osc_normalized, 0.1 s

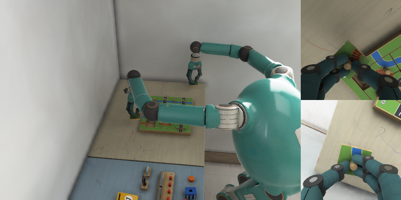R 641 -187 76, 0 0 -100, 39 92 0, 2, tips 0 -9 146, 12 10 147, -12 10 147. L 628 314 77, 0 1 -100, 1 -100 -1, 2, tips 0 9 146, 12 -13 147, -12 -9 147. Base. Camera -578 1251 1199, 62 -54 -56, -67 -74 -2

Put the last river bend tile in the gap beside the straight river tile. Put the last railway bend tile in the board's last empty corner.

[-0.042, 0.155, 0.006, 0.001, -0.001, -0.036, 1.00, 0.000, 0.000, 0.000, 0.000, 0.000, 0.000, 0.000, 0.000, 0.000, -0.052, -0.040, 0.008, 0.002, -0.001, 0.280, 1.00, 0.000, 0.000, 0.000, 0.000, 0.000, 0.000, 0.000, 0.000, 0.000, 0.000, 0.000, 0.000]
